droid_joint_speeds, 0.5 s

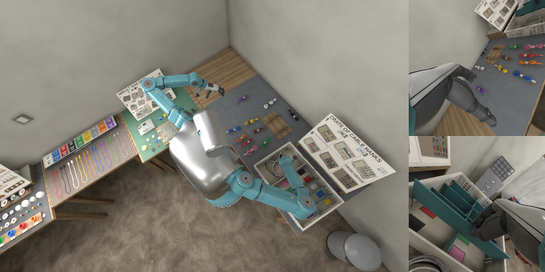R joints 68 63 -100 115 47 -105 159, 339 -423 104, 0 -10 -100, -15 -98 10, 0, tips 15 39 124, 21 52 125, 4 53 125. L joints 44 107 -45 133 99 -41 -4, 348 345 308, 0 0 -100, -83 56 0, 96, tips 15 12 123, 21 -106 124, 4 -106 125. Torso joints 374. Base. Camera -54 -335 1450, 12 39 -91, 76 -63 -17

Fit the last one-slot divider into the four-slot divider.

[-0.13, -0.10, -0.04, -0.18, -0.08, 0.14, 0.04, 1.00, 0.000, 0.000, 0.000, 0.000, 0.000, 0.000, 0.000, 0.000, 0.000, 0.00, 0.00, 0.00, 0.00, 0.00, 0.00, 0.00, 0.00, 0.000, 0.000, 0.000, 0.000, 0.000, 0.000, 0.000, 0.000, 0.000, 0.000, 0.000, 0.000, 0.000]
